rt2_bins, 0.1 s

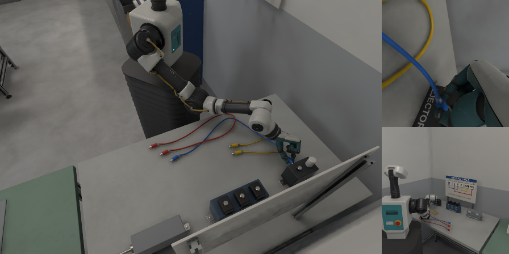R 735 -234 912, 52 -48 -71, 67 74 -1, 5, tips 14 32 124, 16 58 126, 7 45 63, -10 43 56, -22 42 51. Base. Camera 592 -789 1700, -30 53 -80, 89 46 -3

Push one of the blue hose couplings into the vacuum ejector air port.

0 128 128 129 128 129 129 254 127 127 128 128 128 128 128 128 128 128 128 128 128 128 128 128 128 128
